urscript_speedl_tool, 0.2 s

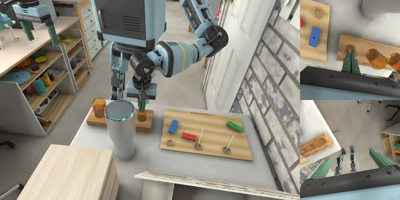R -410 288 686, 0 100 0, -94 0 35, 110. L -25 524 554, -1 100 -1, -99 -1 14, 1. Base. Camera 620, 1 65 76, 100 -2 0

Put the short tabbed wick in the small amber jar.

speedl(in_tool([0.000, 0.000, 0.000, 0.00, 0.00, 0.00]), a=5) # right
rq_move(0) # right
speedl(in_tool([0.002, -0.001, 0.003, 0.00, 0.00, 0.00]), a=5) # left
rq_move(255) # left
set_base([0.000, 0.000, 0.00])
